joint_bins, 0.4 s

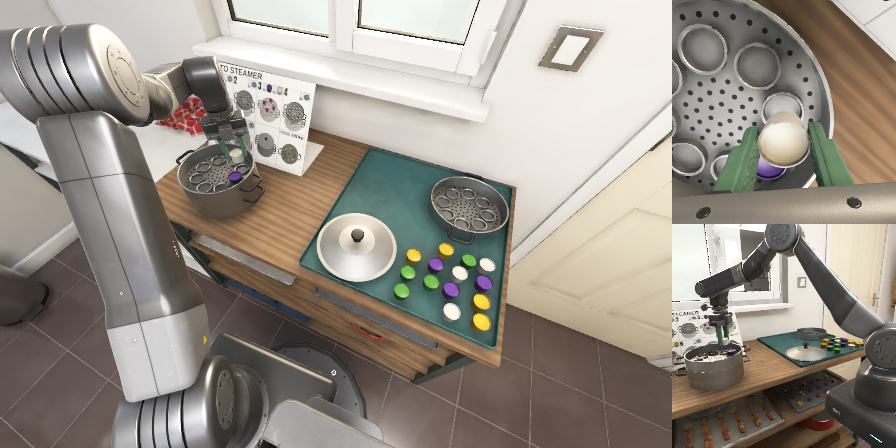R joints 55 51 55 0 74 -5, 368 -561 933, 0 0 -100, -77 -64 0, 38. Torso joints 414. Base. Camera -143 -71 1446, 21 -55 -81, -93 -36 0

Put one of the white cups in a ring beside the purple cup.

128 136 135 128 114 128 76 128 128 128 128
